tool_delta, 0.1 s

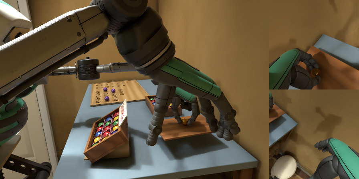R 77 161 285, 0 100 0, 97 0 23, 96, tips 15 -12 123, 21 106 124, 4 106 125, -13 107 122, -28 104 102. L 160 297 610, 1 100 -1, -98 1 20, 16, tips 15 -32 124, 24 -63 125, 6 -63 125, -10 -41 58, -21 -40 52. Base. Camera 377, -1 28 96, 100 5 0

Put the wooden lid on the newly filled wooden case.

R500500500500500500500i500500500r500500500 L472511480500500482485t502482494i498510497m499509497r500500499l500499499 B500500500
